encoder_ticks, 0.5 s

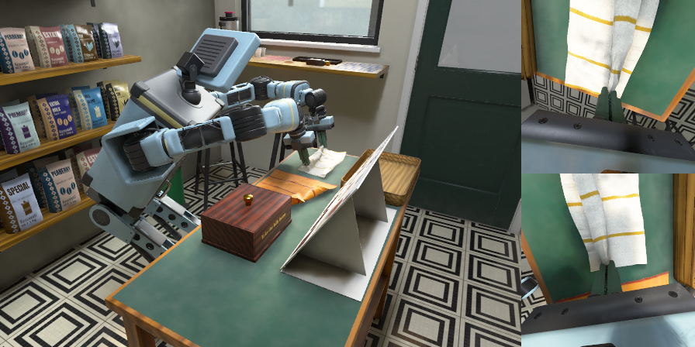R joints 144 -2 -105 78 -86 71 7, 576 92 40, 31 8 -95, 91 -31 27, 2. L joints 138 48 -99 86 93 -76 -71, 643 300 36, 25 -9 -96, -91 32 -27, 2. Torso joints 251. Base. Camera 609 -1182 606, -15 89 -44, 99 17 1
3691,2027,856,2933,1070,2853,2128,2,3619,2599,921,3030,3108,1189,1236,2,251,0,0,2048

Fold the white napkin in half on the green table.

3664,2026,858,2939,1082,2847,2136,0,3605,2602,912,3038,3108,1168,1243,0,251,0,0,2048
